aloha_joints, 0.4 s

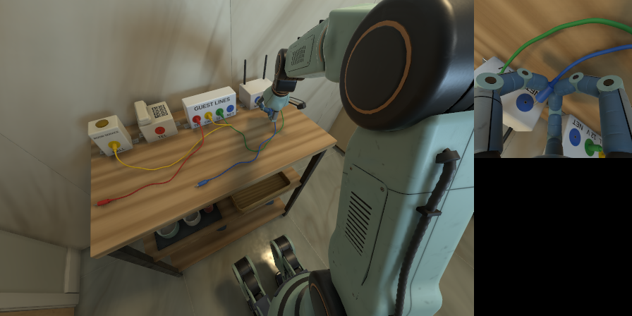R joints 22 8 98 9 36 -127, 551 -196 36, 41 -14 -90, -14 97 -21, 7, tips 0 -16 132, 7 6 129, -7 7 130. Torso joints 22. Base. Camera 91 177 460, 56 -28 -78, -44 -90 0
[0.379, 0.137, 1.715, 0.162, 0.620, -2.212, 0.05, 0.000, -0.016, 0.132, 0.007, 0.006, 0.129, -0.007, 0.007, 0.130, 0.022, 0.000, 0.000, 0.000]

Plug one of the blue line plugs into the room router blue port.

[0.353, 0.205, 1.669, 0.145, 0.577, -2.227, 0.00, 0.000, -0.006, 0.127, 0.001, -0.001, 0.123, 0.000, 0.000, 0.123, 0.022, 0.000, 0.000, 0.000]
